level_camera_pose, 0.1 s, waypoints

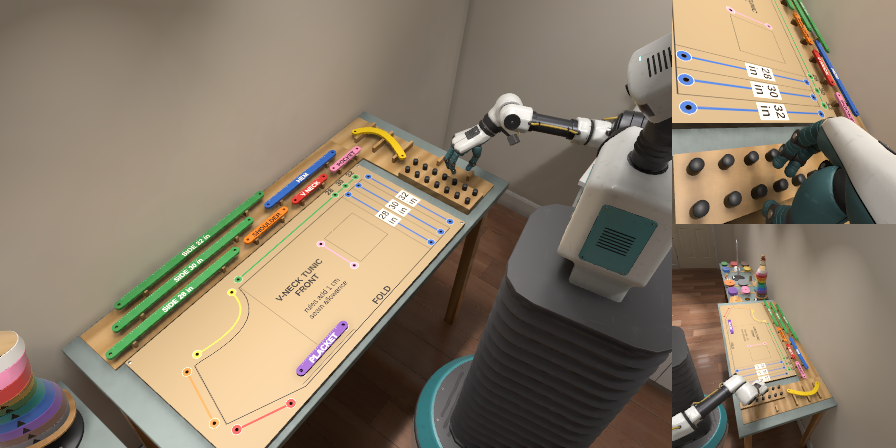R 377 1169 1266, -4 100 -1, -98 -4 -17, 31, tips 15 24 124, 24 70 126, 6 70 125, -10 40 66, -21 39 60. Base. Camera 1248, 0 75 66, 100 0 0
R594792566496600499402496483031t500500500i500500500m500500500r500500500l500500500 B500500500

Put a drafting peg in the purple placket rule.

R594792566497600499401497483031t500499500i500501500m500501500 B500497500
